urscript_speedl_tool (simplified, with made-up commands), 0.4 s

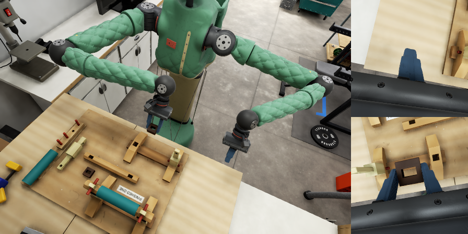R -26 762 449, -20 88 -43, -91 0 41, 41. L 323 821 334, -22 82 -53, -92 0 39, 0. Base. Camera 1018, 8 83 56, 100 -10 0

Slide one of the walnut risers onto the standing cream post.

right: speedl(in_tool([0.050, -0.232, 0.014, 0.00, 0.00, 0.00]), a=5)
right: rq_move(252)
left: speedl(in_tool([0.000, 0.000, 0.001, 0.00, 0.00, 0.00]), a=5)
left: rq_move(255)
set_base([0.000, 0.000, 0.000])
